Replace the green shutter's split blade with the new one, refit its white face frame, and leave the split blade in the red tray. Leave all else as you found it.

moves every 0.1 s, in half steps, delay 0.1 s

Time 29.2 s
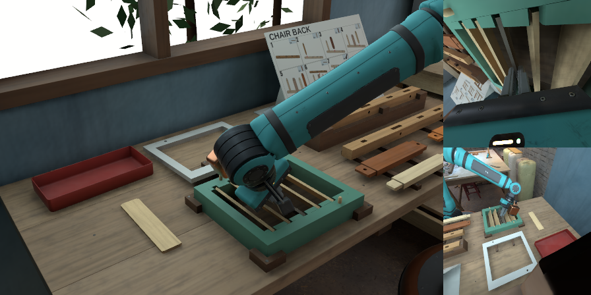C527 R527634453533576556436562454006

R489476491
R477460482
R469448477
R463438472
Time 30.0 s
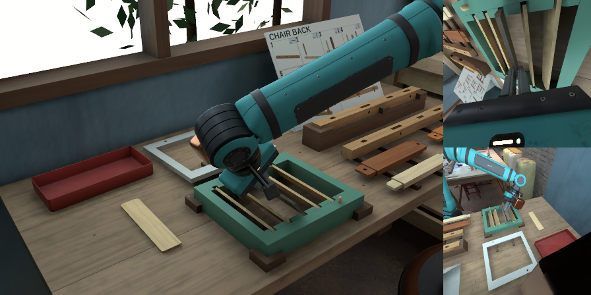C527 R519622447533576556436562454006

hold
hold
hold
R473472500500492500500
R444448500502482499500
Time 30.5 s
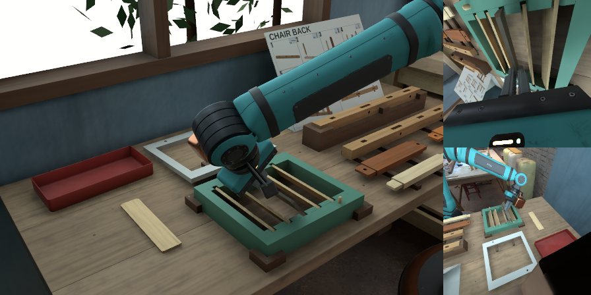C527 R518621447533576556436562454006

R422448514502470499500
R417464532504460499500
R420482549504454499500
R420492556506450501500
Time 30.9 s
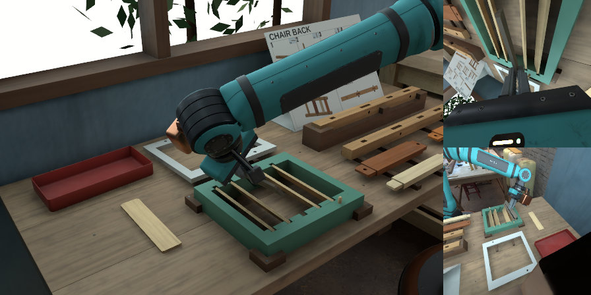C527 R507615449524575561445563445006

R419494559504448502500
R421496558504448502500
R421496558504448499500
R421498558504448499500
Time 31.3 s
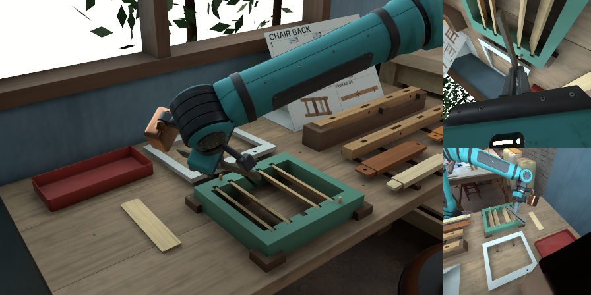C527 R494614458507574567461564434006

R421498558504448499500
R421498558506448501500
R420498556504448502500
R420498556504448502500
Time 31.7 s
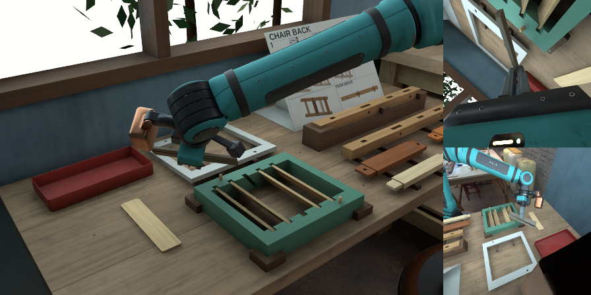C527 R481614467489572568481566427006

R420498554503448500500
R422498555504448499500
R422498552504448499500
R422498552506448501500
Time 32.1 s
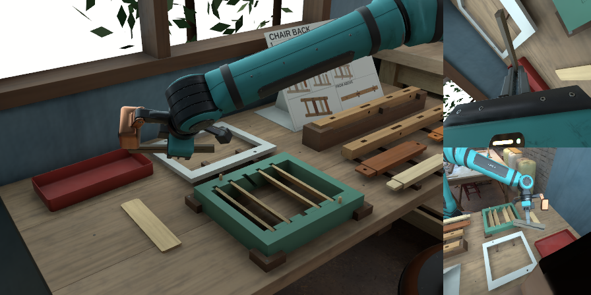C527 R468614475470571564502567426006

R422498552504448502500
R422496552504448502500
R421496551503448500500
R422496550503448500500
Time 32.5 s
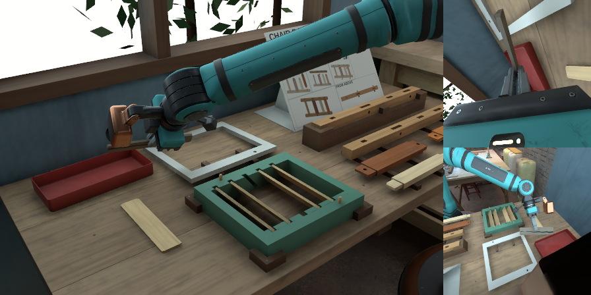C527 R456614483454570555522569431006

R422496550503448500500
R427498546504450502500
R447496535504464502500
R471496521
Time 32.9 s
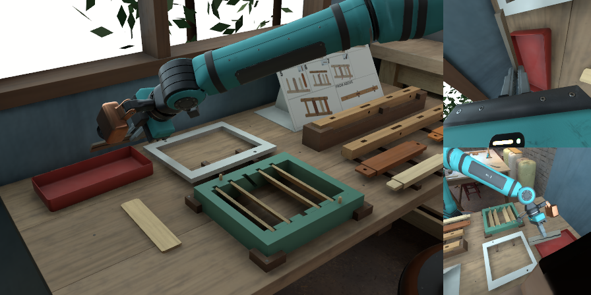C527 R444614490441569542540570441006

R489496508501490502500
R498496501
hold
hold
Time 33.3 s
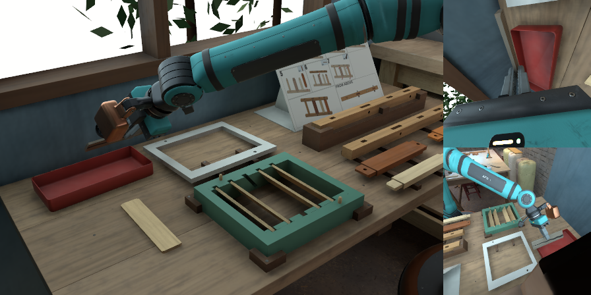C527 R441614492438568538543571444006

R469510490
R437522481
R409532471
R400538470
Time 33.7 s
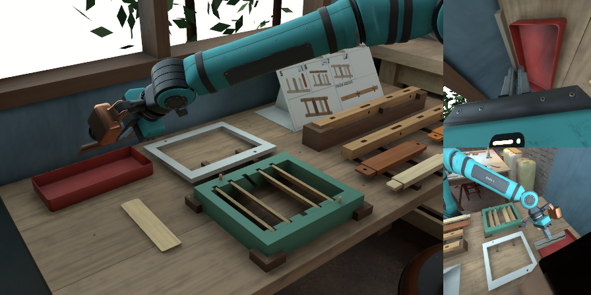C527 R436616491438568538543571444006

R412546472
R429558479
R456570487
R478574493
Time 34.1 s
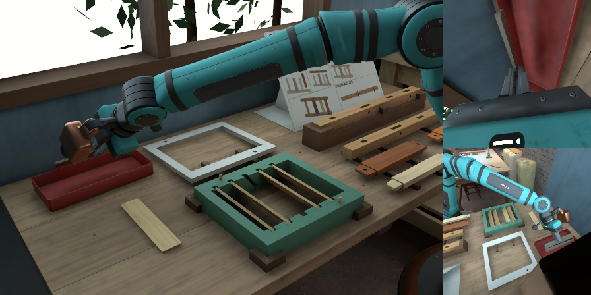C527 R422624487438568538543571444006

R492564496500498500500
R499548498
R502528499
R502510499500500500520
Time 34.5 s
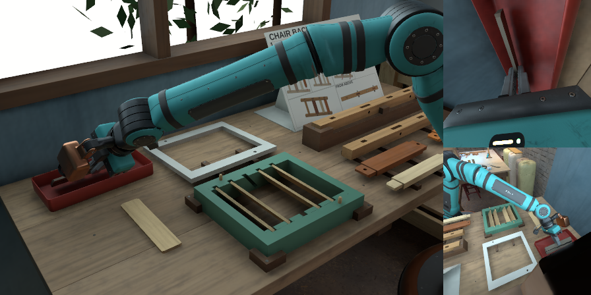C527 R420634486438568538544571445006

hold
R502498499
hold
hold
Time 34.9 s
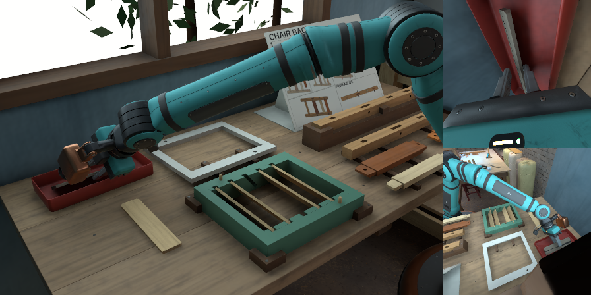C527 R420635486438568538544571444026

hold
R510482490
R518464480
R522434472
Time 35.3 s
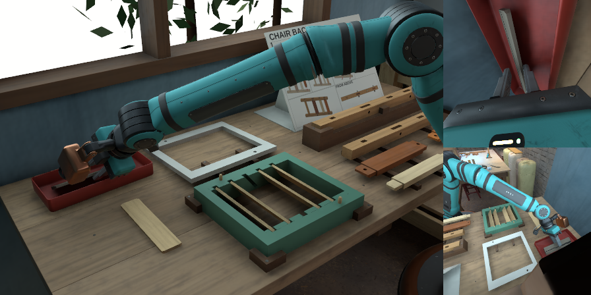C527 R420634485438569538544571444026

R524412471498502501503
R529410468493512500500
R533418464486524498503
R538444461480534497500
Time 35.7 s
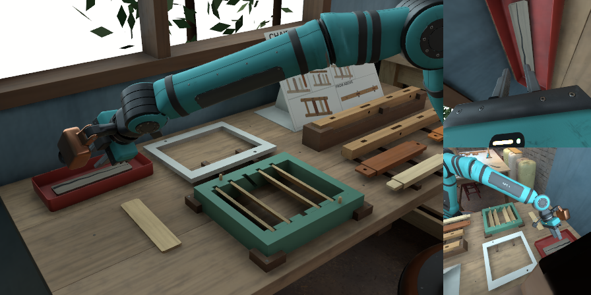C527 R425621480440570539541569440032

R540470460478540496503
R540488460475544496500
R541498461475546496503
R541504461475546496500
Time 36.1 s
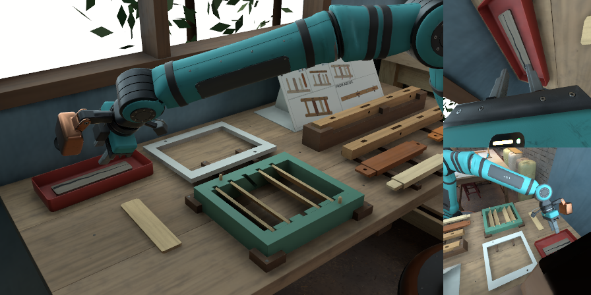C527 R430617475449575542529561426038

R540508460475546496503
R540508460475546496500
R540508460475546496503
R540508460475546496500
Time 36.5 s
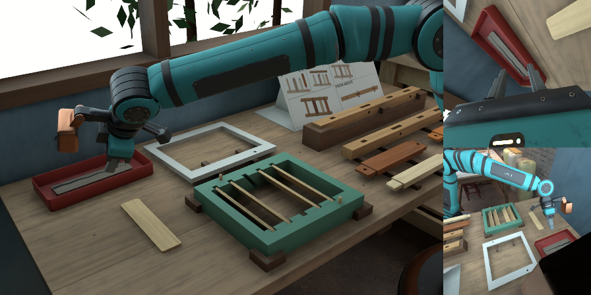C527 R436619468461582542510549413044

R540508460472546495503
R539508458472546495500
R539508458472546495503
R541508457475546496500
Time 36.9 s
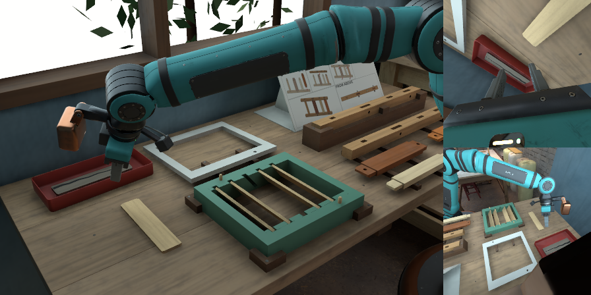C527 R442621462473589538488536407050

R541508457475546496504
R539506458475546496500
R538506456474546494503
R538506456474546494500
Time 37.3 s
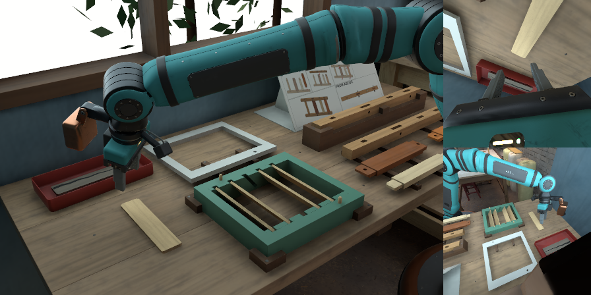C527 R448622455484594530466524409057

R538506456474546494503
R538506456475546496500
R538506456475546496503
R537506455475546496500
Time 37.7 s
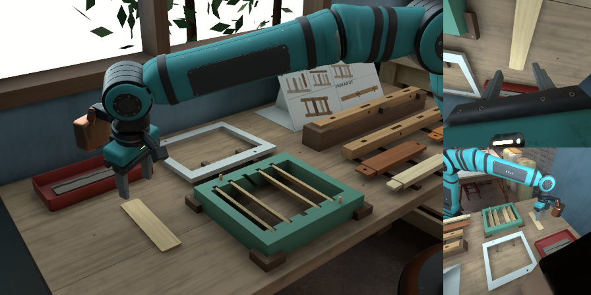C527 R454624448493598520444512418063

R537506455472546495503
R537504455472546495500
R536504457475544496500
R526502467480532497500
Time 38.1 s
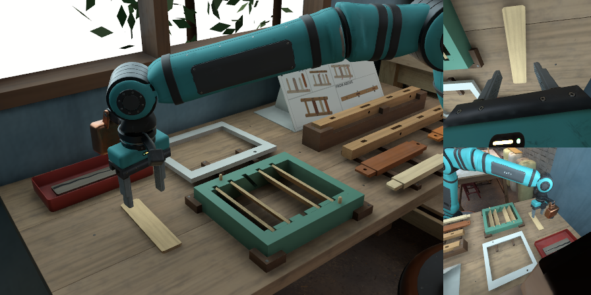C527 R459625441499600506425503434066

hold
hold
hold
R503496500
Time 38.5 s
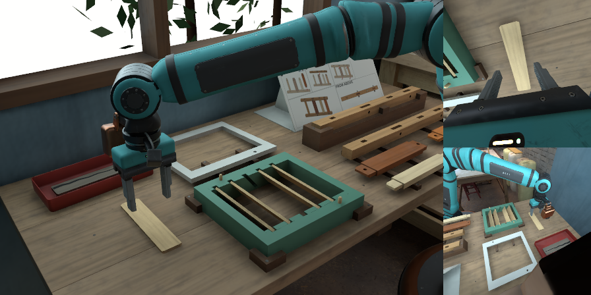C527 R461626438500600500419500442066

hold
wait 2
R494528509
R487558516
R487580516
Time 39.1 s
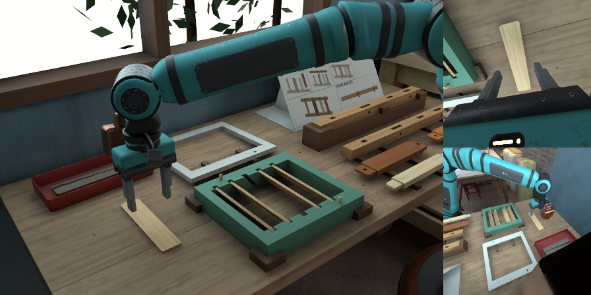C527 R461627438500600500419500442066

R492578513
R497560507501502502500
R500542503
R501524502
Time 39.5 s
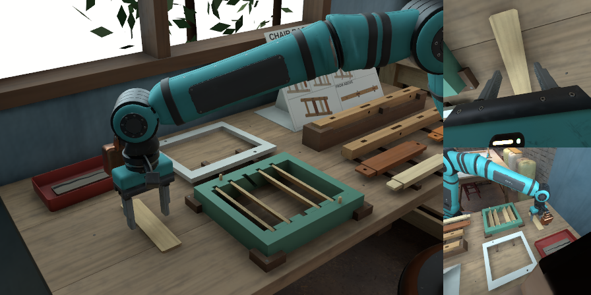C527 R459639440500600500418500442066

R501512502500500500500
hold
hold
R502498499
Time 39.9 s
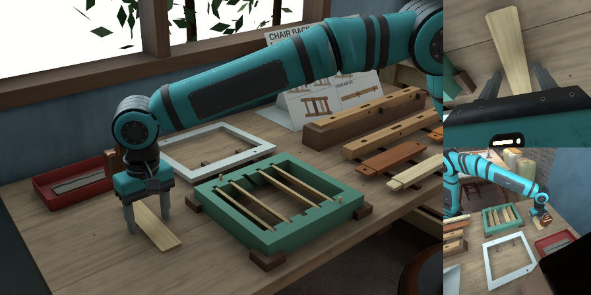C527 R459642441500600500418500442066

R502498499500500500460
R502498499500500500460
R503498500500500500460
R503498500500500500490
R503498500500500500490
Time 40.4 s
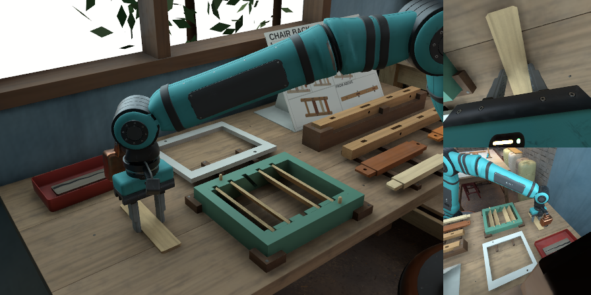C527 R459642440500600500418500442043

R501498502500500500490
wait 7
R502470499
R502438499
R506400501500500503500
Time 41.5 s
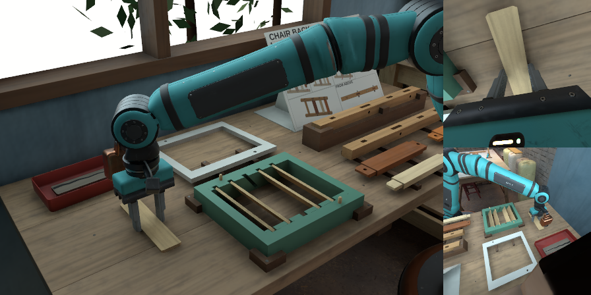C527 R459640440500600500418500442043

R516380501496500505500
R538386502490500514500
R565406506483500524500
R586438508477500533500
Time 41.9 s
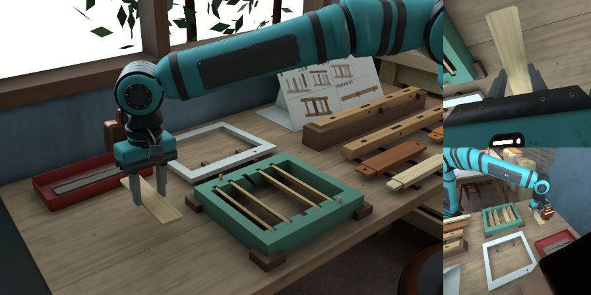C527 R462624441496600497418495443043

R599462509473500538500
R603480508472500540500
R605488510472498540500
R606490508472498540500
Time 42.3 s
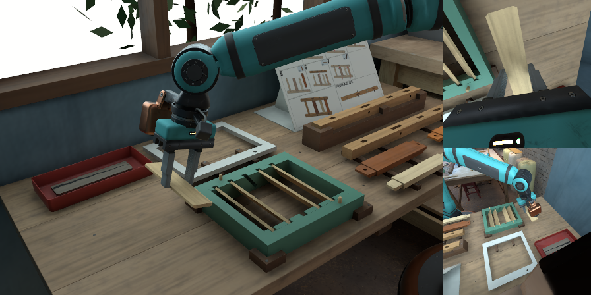C527 R477618442477596483422471445043

R607490510472500540500
R606490508472500540500
R607488510473500541500
R607488510473500541500
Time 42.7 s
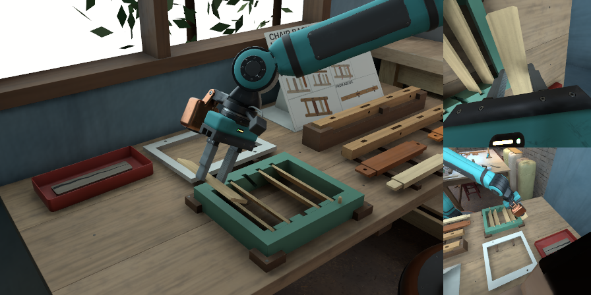C527 R493616443457585469431447450043

R608490512472500540500
R604504515474500536500
R596522518477500531500
R578542521486500522500
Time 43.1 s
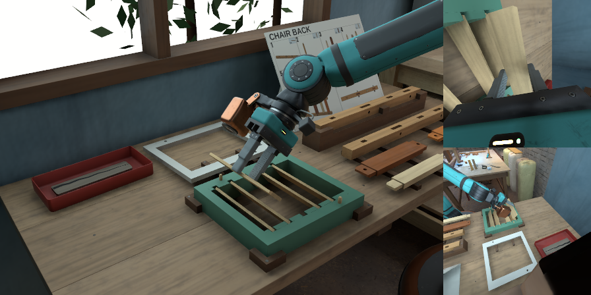C527 R510616445441569457445427460043

R559554522492500513500
R537544518
hold
hold
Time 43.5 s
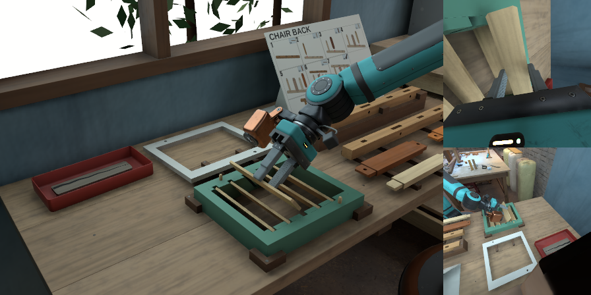C527 R519623448436562454450421464043

hold
hold
R502498499
hold
hold
R502498499
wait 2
R504504499
R508510501
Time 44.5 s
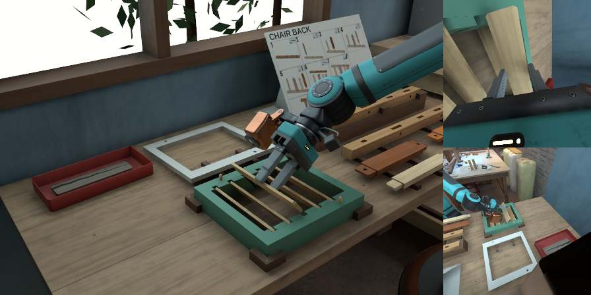C527 R519624448436562454450421463043

R512514504
R515514507
R514516510500502500500
R513516508
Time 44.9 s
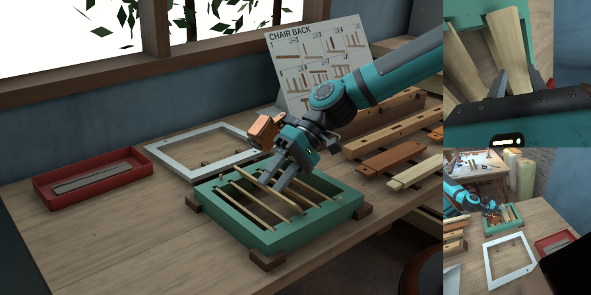C527 R521627449436562454450421464043

R511512505
hold
hold
hold
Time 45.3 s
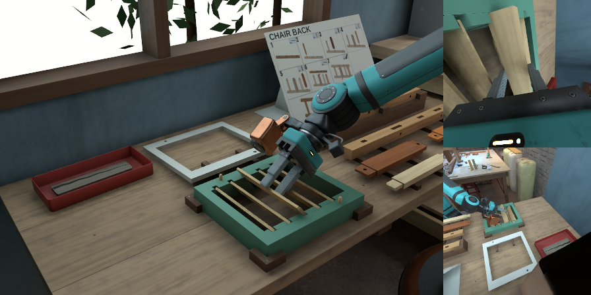C527 R522629450436562454450421464043

hold
R500498500500500500510
R500498500500500500504
hold
hold
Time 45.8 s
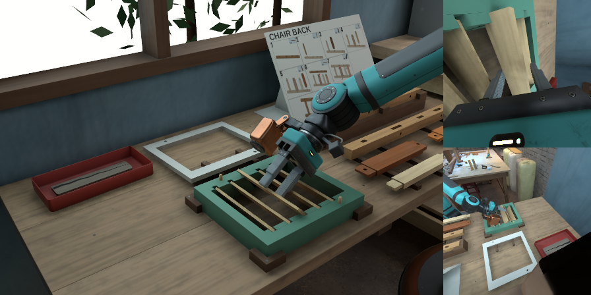C527 R522629450436562454450421464047

R502500499504500495500
R503504500510498486500
R503510500517498476500
R503512500521500471500
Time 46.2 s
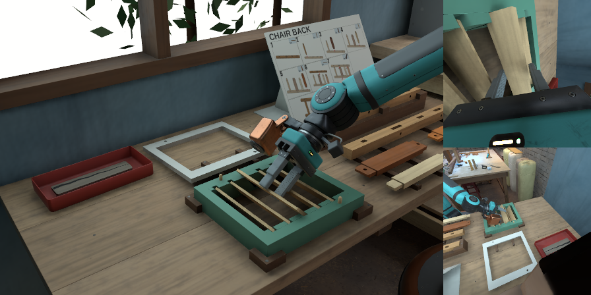C527 R522629450438564455448423463047

R504514502524500468500
R504512502524500468500
R504512502524500468500
R504512502524500468500
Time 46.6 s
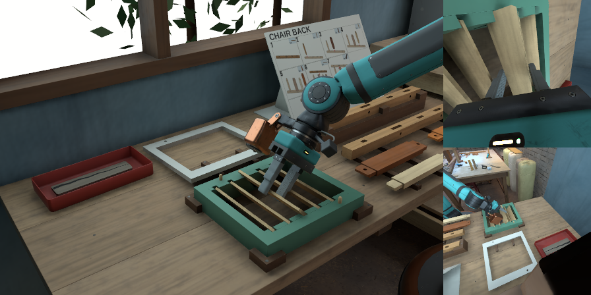C527 R523632450450578463437438454047

R505508504520500473500
R505500504
R506492505
R508488504
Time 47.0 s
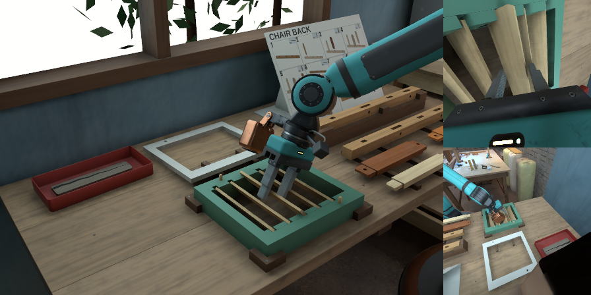C527 R523633451462588472429453448047

R507488503502500499500
hold
hold
hold
